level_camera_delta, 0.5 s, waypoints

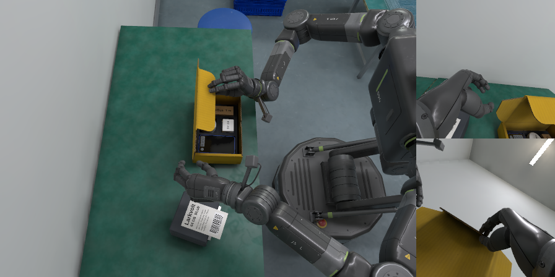R 37 844 570, -97 -5 -22, 7 -99 -11, 3, tips 15 37 124, 23 55 126, 7 55 125, -10 43 56, -22 42 51. L -22 846 329, -33 60 73, 95 22 25, 31, tips 15 -24 124, 24 -69 125, 6 -70 125, -10 -40 66, -21 -39 60. Base. Camera 1818, 2 90 44, 100 -3 0

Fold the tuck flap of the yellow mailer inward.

R497471501485498477526t500487501i499517499m500515500r500498504l500498503 L500499500500500500500t500500500i500500500m500500500r500500500l500500500 B500500500
